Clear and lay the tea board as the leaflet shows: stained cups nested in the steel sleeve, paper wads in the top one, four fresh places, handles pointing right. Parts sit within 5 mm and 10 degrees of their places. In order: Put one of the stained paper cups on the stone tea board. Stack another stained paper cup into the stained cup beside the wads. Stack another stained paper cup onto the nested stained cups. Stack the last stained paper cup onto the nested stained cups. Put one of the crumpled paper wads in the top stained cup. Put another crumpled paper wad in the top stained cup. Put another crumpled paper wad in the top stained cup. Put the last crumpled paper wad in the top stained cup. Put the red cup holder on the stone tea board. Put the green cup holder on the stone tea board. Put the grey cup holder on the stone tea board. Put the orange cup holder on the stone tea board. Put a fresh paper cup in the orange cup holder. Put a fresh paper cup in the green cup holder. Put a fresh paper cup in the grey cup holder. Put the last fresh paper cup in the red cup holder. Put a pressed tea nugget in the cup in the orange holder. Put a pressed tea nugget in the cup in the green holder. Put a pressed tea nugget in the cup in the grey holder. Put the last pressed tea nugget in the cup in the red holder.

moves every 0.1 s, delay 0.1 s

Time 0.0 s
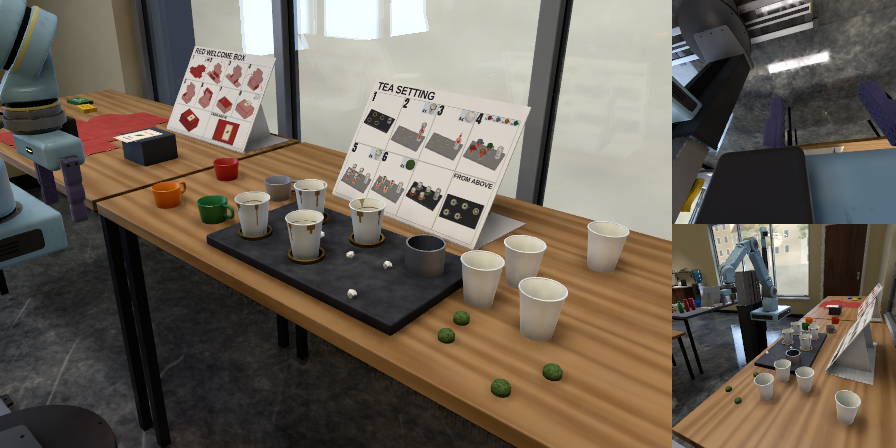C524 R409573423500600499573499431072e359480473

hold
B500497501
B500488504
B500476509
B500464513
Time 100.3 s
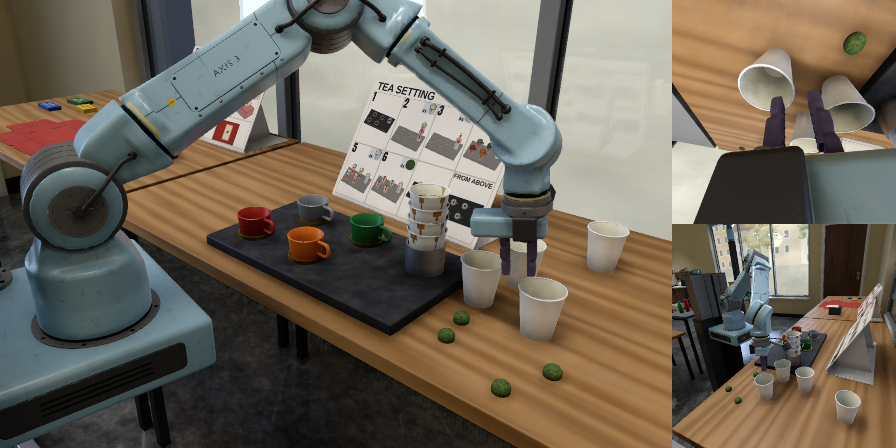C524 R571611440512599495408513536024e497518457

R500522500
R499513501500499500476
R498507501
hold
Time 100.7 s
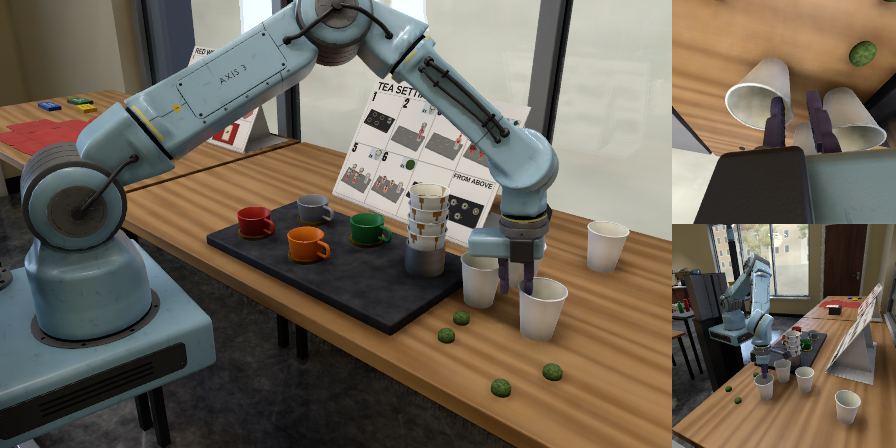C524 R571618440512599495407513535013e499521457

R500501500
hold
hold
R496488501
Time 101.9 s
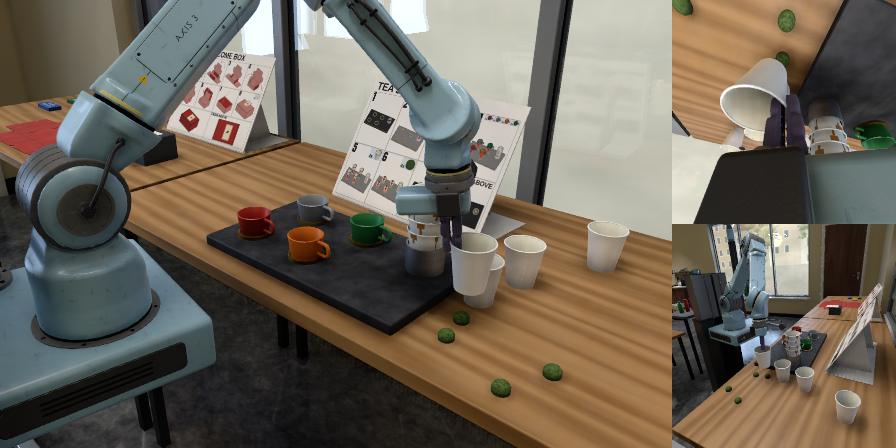C524 R539599447513599497404513523003e473493459

R452485517500494500500
R452488521500494501500
R454491524500494501500
R456493528499494500500
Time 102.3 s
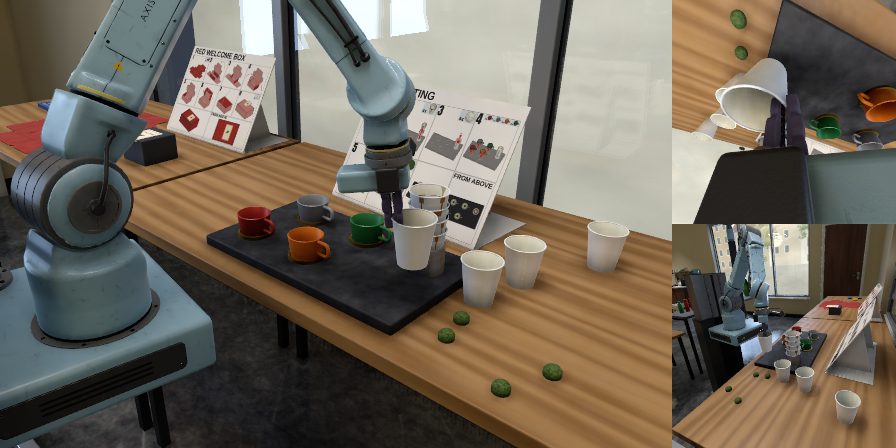C524 R518594456513599499402513514003e456483459

R458495531499494500500
R460499534500494500500
R463502536500494501500
R464503538500494501500
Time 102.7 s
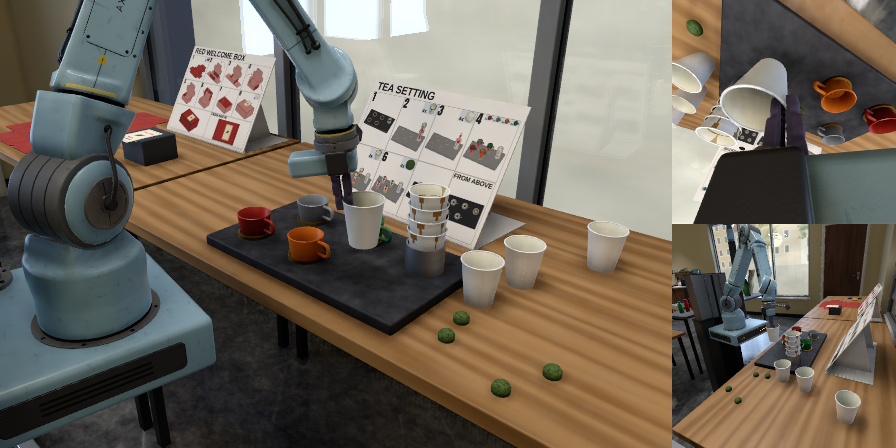C524 R500593470513599499401513505003e442480462

R464504540500494500500
R465507538500495500500
R466509536500495500500
R473510528500496500500
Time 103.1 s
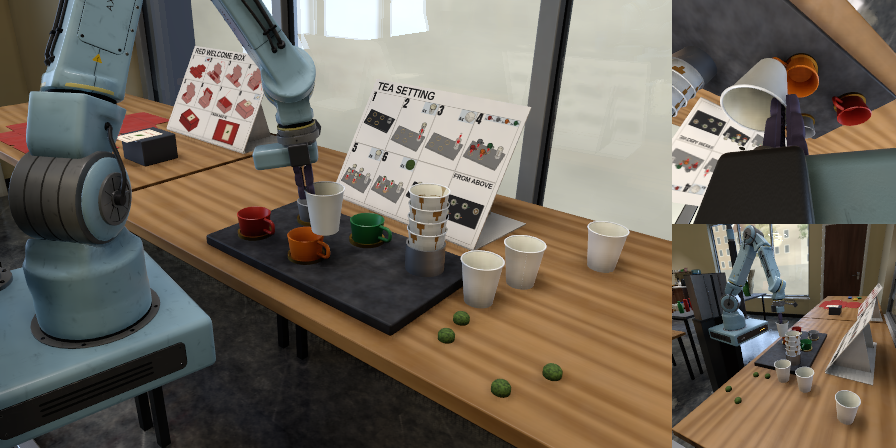C524 R485596488513599500401513497003e431481469

R480510519
R490507509501499500500
hold
hold
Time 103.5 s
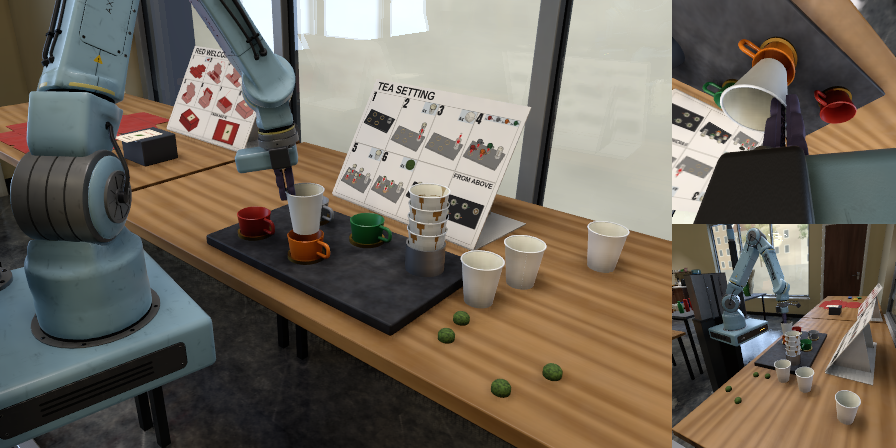C524 R479599493514599501401514495003e429482472

hold
R500500501
hold
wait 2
R500512500499500501500
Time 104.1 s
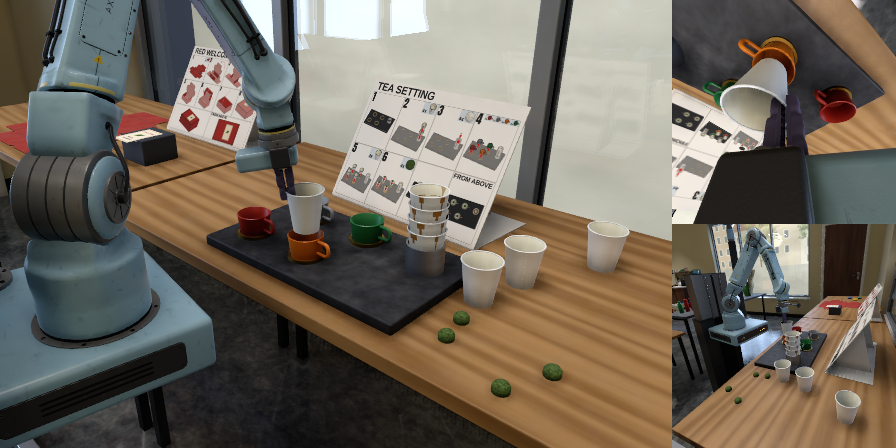C524 R479599493513599501401514495003e429482472

R501525501e518512514
R501527501e520513514
R500522500e517511511
R499515500e512507507
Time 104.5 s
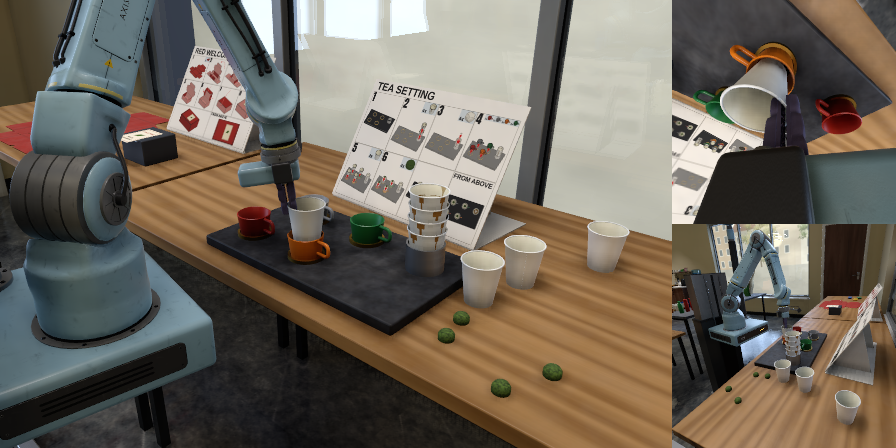C524 R479608493513599500401513495003e436487478

R500509500e508504503
R500504499e504502501
Re501501500
R500500500
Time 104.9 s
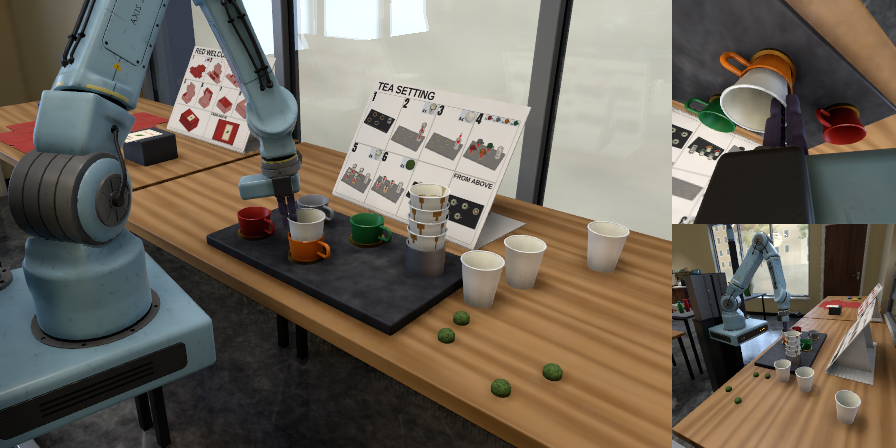C524 R479612493513599500401513495003e438488479

hold
R500500500500500500510
R500500500500500500507
hold
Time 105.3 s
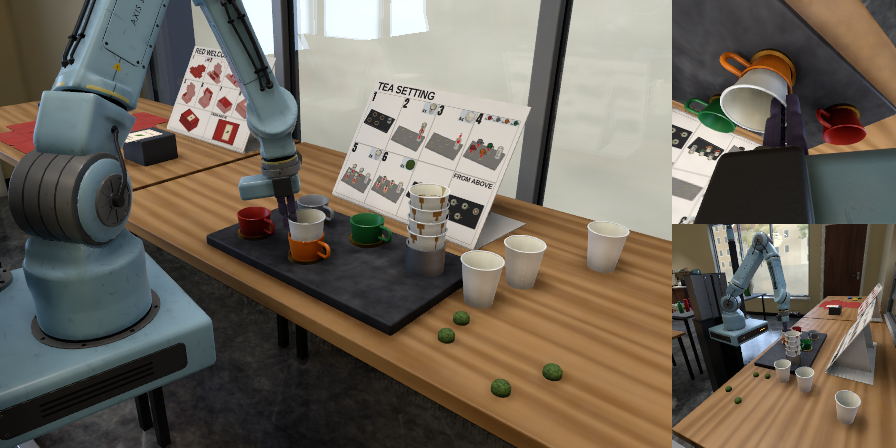C524 R479612493513599500401513495011e438488479

hold
hold
hold
R500485500
R503471499500499500500
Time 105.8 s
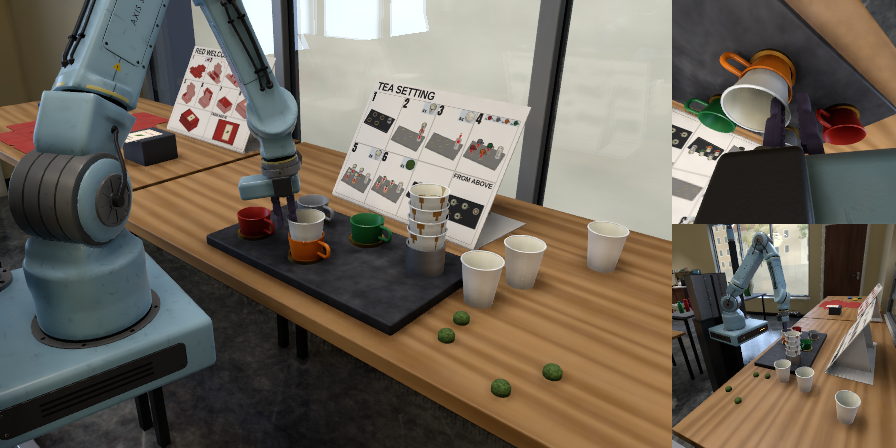C524 R479611493512599500401512494013e436487478

R517472491500492500500
R535482484499484500511
R545492479500480500500
R546499478500479500500e536503488
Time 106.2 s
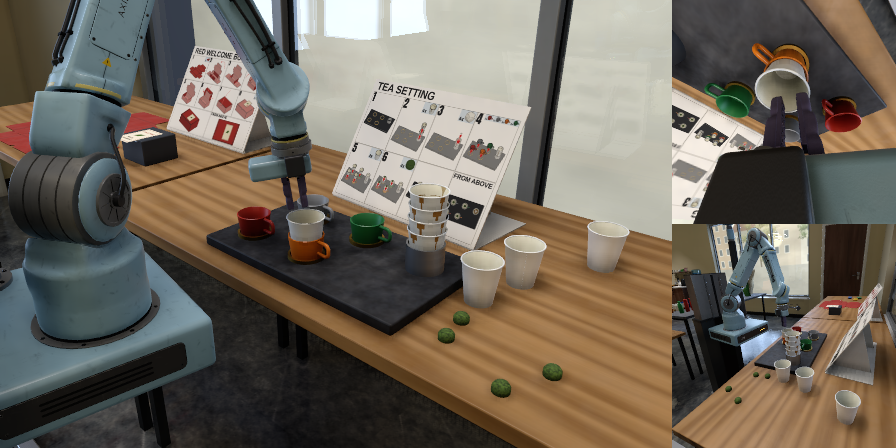C524 R490601488513599502403513478016e442483469

R547503478500478500500e535507492
R546504479500477500500
R547503477500478500500
R548504476500478500500
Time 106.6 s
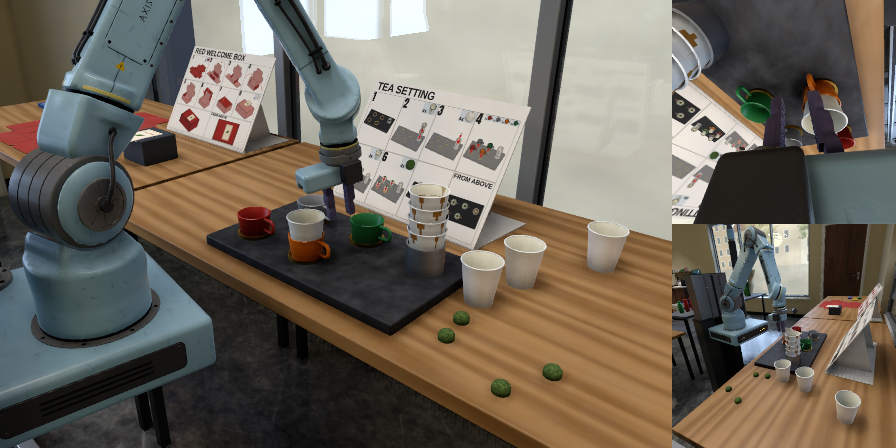C524 R510602478511599506416513447024e459486463

R549504477501477500500
R549504477501477500500
R549504476500477500500
R548504477500477500500
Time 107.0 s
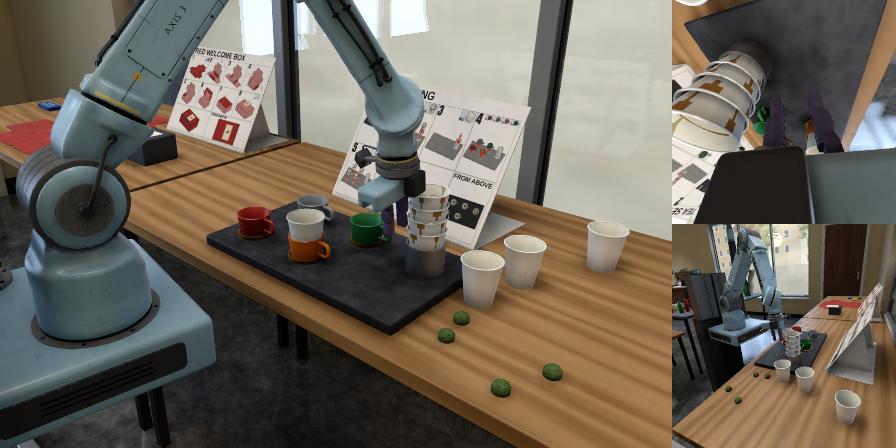C524 R532603468508599510439513422024e477493452

R549506477500477499500
R547508477501479499500
R539510481501484500500
R528511486500490500500
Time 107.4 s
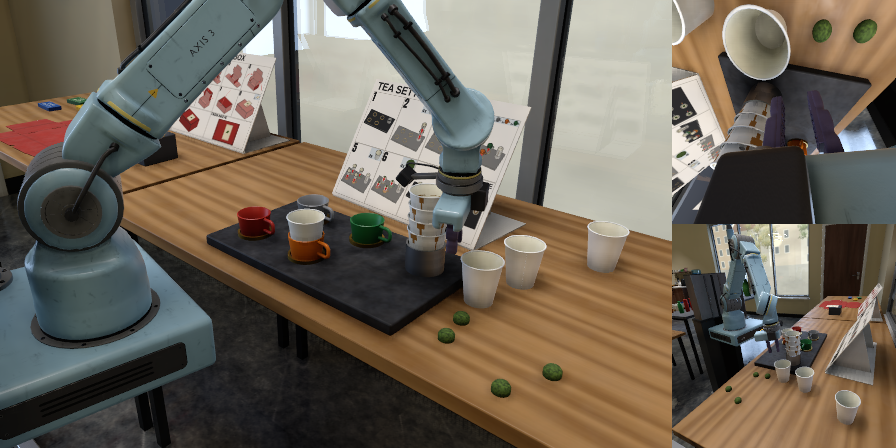C524 R553606457505599512468513406024e491503442

R515508494500495500500
R505503498
hold
hold
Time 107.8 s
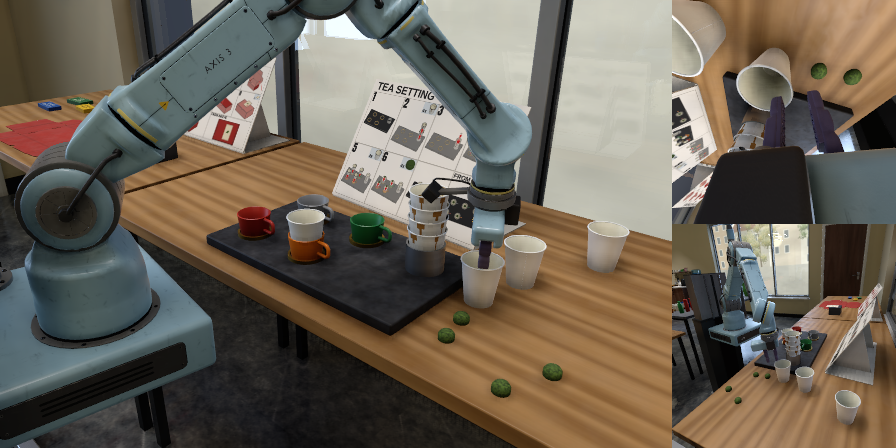C524 R559609454503599512474513404024e495506440

hold
hold
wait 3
R500512501
R500523502
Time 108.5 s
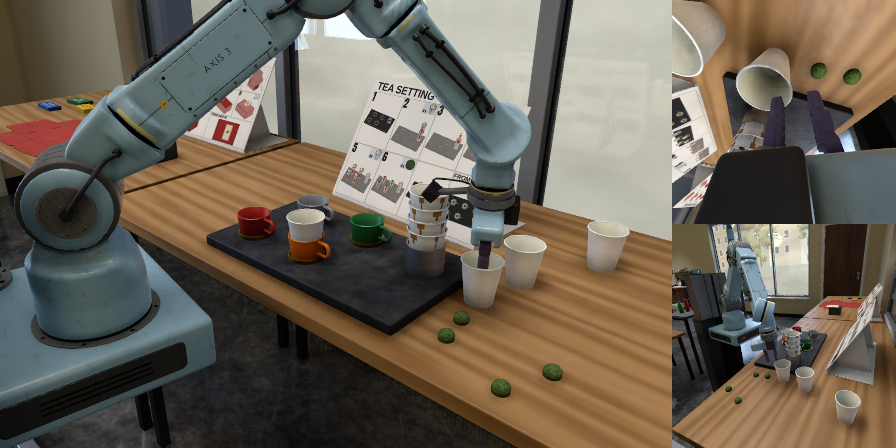C524 R559611455504599512474513404024e495507441

R501522501
R500514499500500499476
R499507498
hold
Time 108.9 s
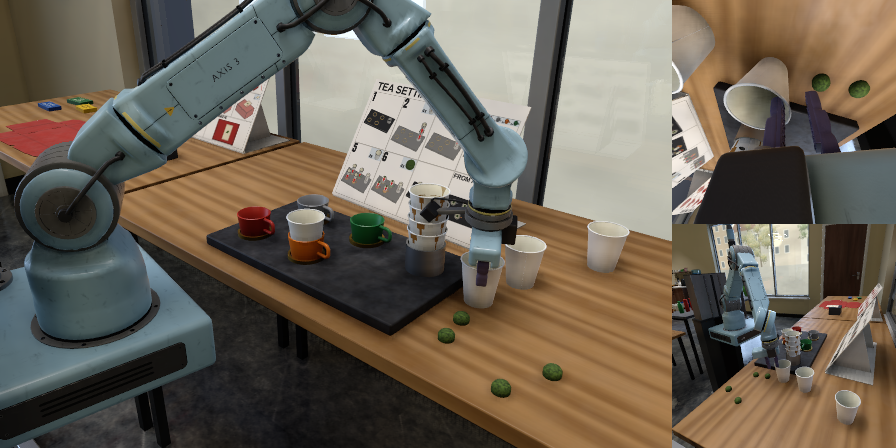C524 R559618455504599512474513404012e498511441

hold
R500501500
hold
hold
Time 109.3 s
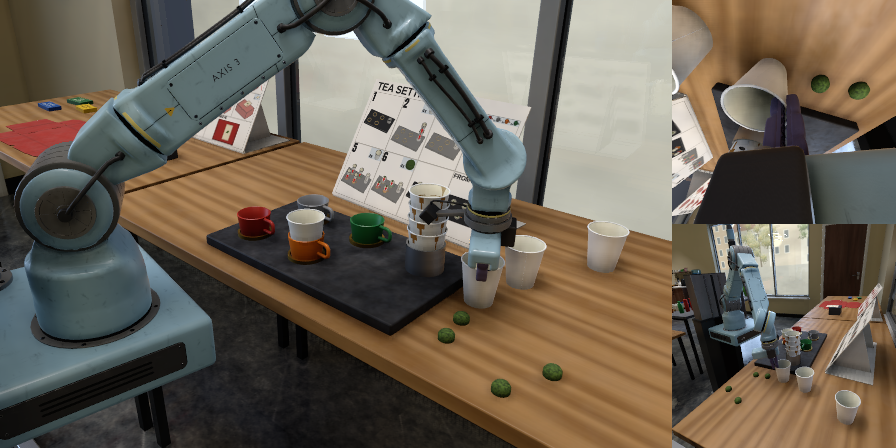C524 R559618454504599512474513404003e498511441

R500486500
R500471502
R501460508
R502458517
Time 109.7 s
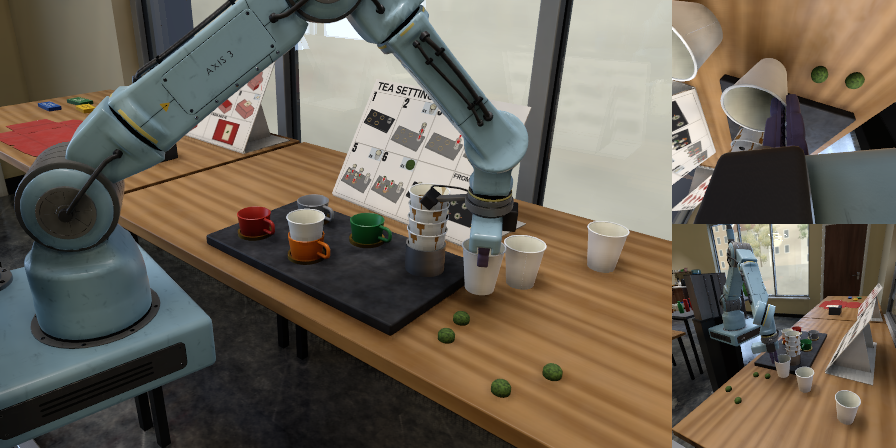C524 R559607456504599513474513404003e494505441

R502464530
R502472543
R502480548
R499482548
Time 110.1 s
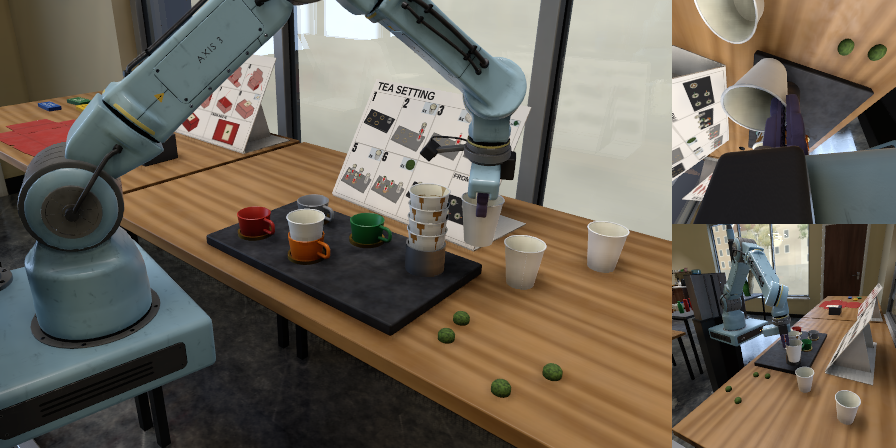C524 R559594473504599512474513404003e488503450

R490482546
R480481542
R467480531
R458481520
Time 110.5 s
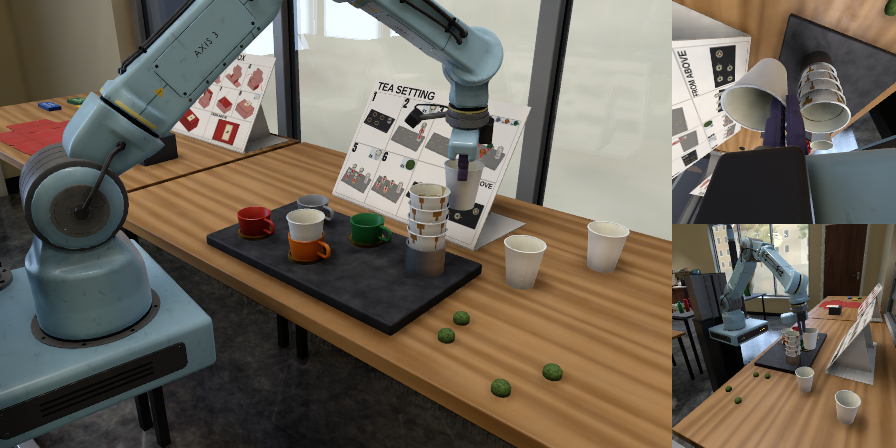C524 R551586491504599512474513404003e480498458

R453485511
R451492506
R450503507
R453515511
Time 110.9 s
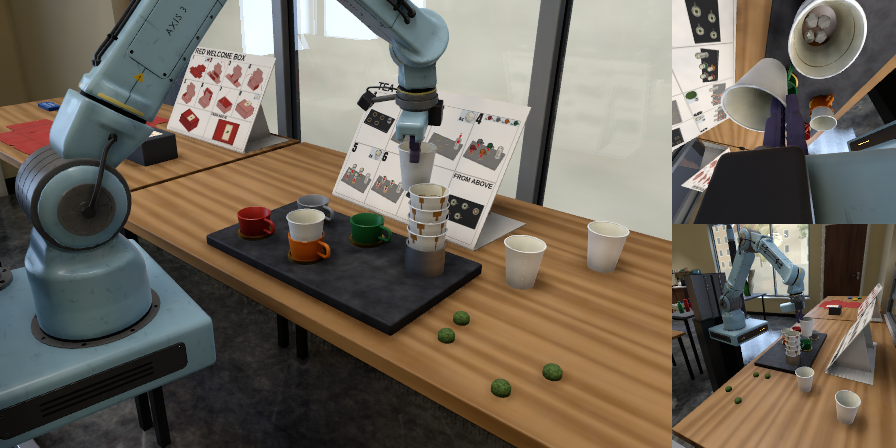C524 R529582495505599513474514404003e466488458

R461528516
R469534517
R478531515
R487524510
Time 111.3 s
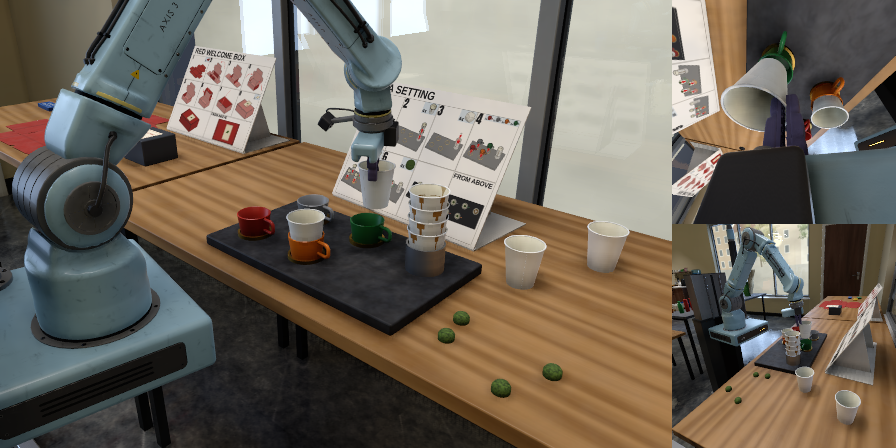C524 R515595502504599513474513404003e463489464

R494513505
hold
hold
hold
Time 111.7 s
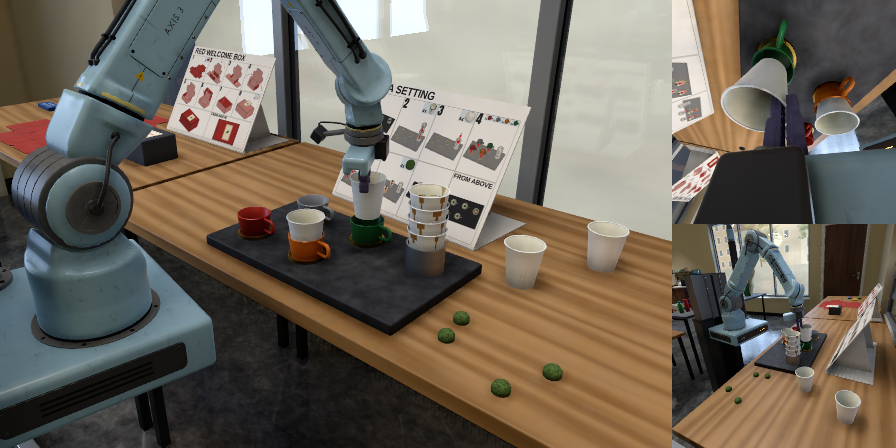C524 R514599503504599513474513404003e463490465

hold
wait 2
R500512500
R501524500
R501527500
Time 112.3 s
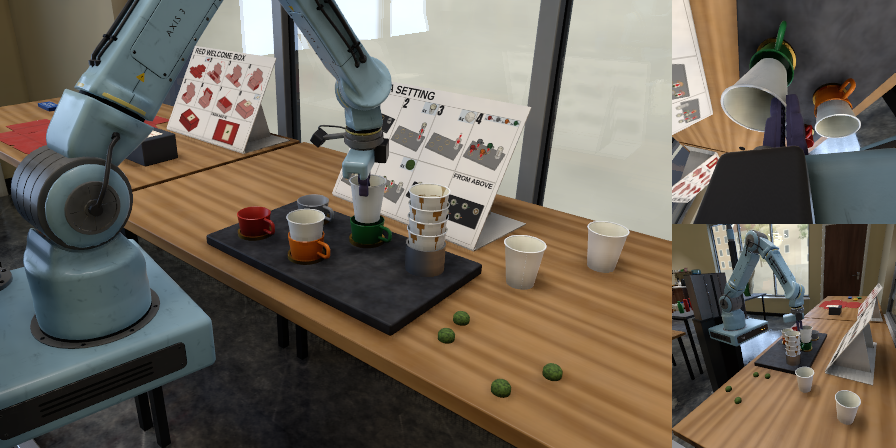C524 R514604503504599513474513404003e466493467

R500522499
R499516499
R500510500
hold
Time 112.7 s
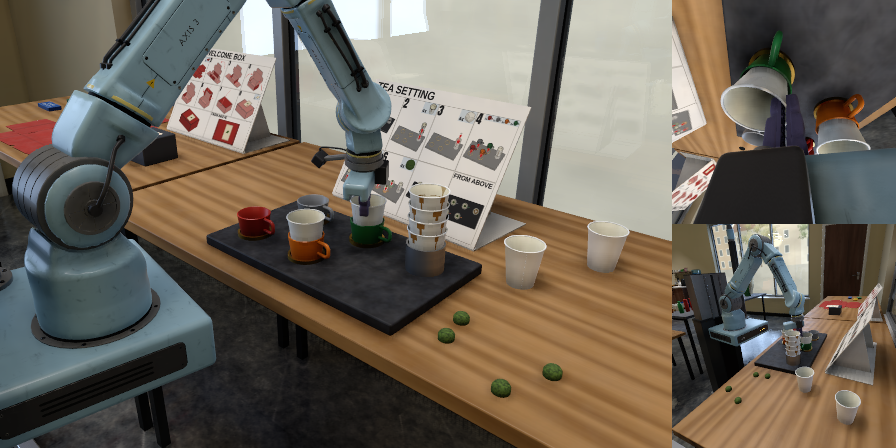C524 R514611503504599513474513404003e470496469

hold
hold
R500500500500500500510
R500500500500500500507
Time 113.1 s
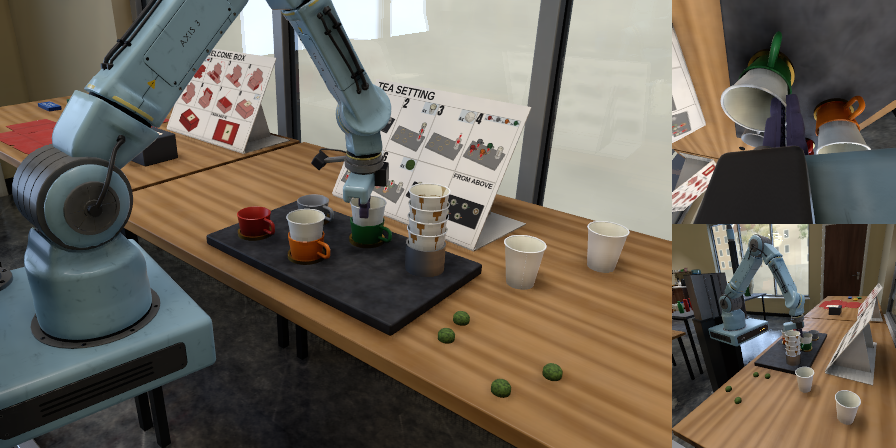C524 R514611503504599513474513404007e470496469

hold
hold
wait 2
R500487500
R501472500
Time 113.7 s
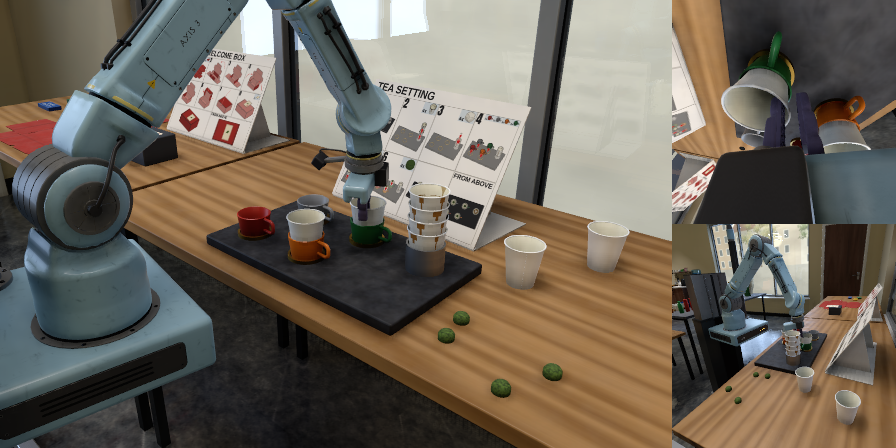C524 R514611503504599513474513404013e469495468

R506462497
R514459493500500500511
R525462488
R533468484
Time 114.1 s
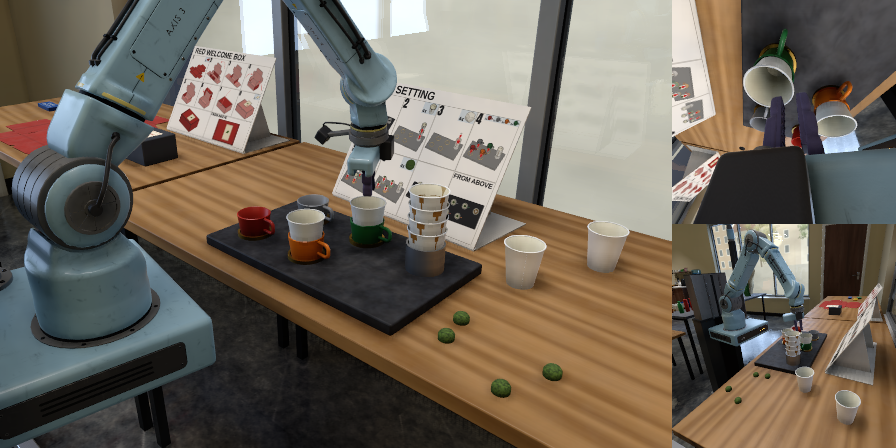C524 R518594501504599513474514404013e464489462

R538474481
R540478480
R542485479
R545493479
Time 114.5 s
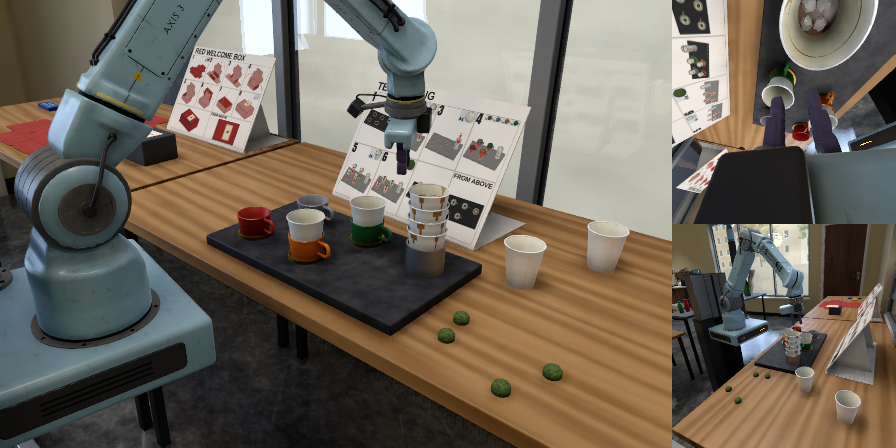C524 R535583492504599513474513404024e471490457

R545503479
R543511479
R541519479500500500500
R539524480
